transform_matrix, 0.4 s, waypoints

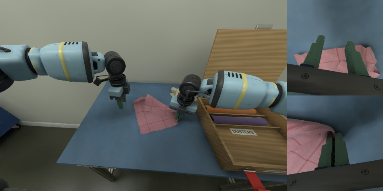R 525 -151 20, 0 -2 -100, -34 -94 1, 2. L 534 143 96, -1 0 -100, 100 -7 -1, 37. Base. Head 5 42. Camera 207 7 450, 74 6 -67, 9 -100 0
right matrix: 0.942 -0.335 0.000 0.525 -0.335 -0.942 -0.015 -0.151 0.005 0.014 -1.000 0.020; gripper: 0.002
left matrix: 0.073 0.997 -0.010 0.534 0.997 -0.073 -0.001 0.143 -0.002 -0.010 -1.000 0.096; gripper: 0.037
base: 0.000 0.000 0.000
head: 0.086 0.732

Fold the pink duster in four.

right matrix: 0.942 -0.336 -0.001 0.525 -0.336 -0.942 -0.016 -0.151 0.005 0.015 -1.000 0.020; gripper: 0.000
left matrix: 0.121 0.993 -0.006 0.573 0.993 -0.121 0.002 0.064 0.001 -0.006 -1.000 0.074
head: 0.084 0.732
